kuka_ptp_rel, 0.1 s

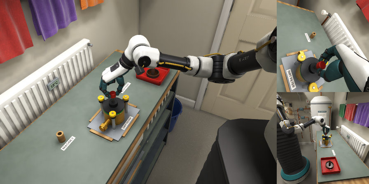R joints 4 43 108 47 -69 -3, 467 -386 175, 2 0 -100, 97 26 2, 18, tips 15 31 124, 24 64 125, 6 64 125, -10 42 56, -22 42 51. Torso joints 447. Base. Camera 336 233 756, 3 -74 -67, -100 -6 2

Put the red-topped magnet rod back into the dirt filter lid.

PTP_REL {A1 -0.28, A2 -0.91, A3 -0.68, A4 -0.64, A5 0.57, A6 -0.75}
GRIP(3.7)
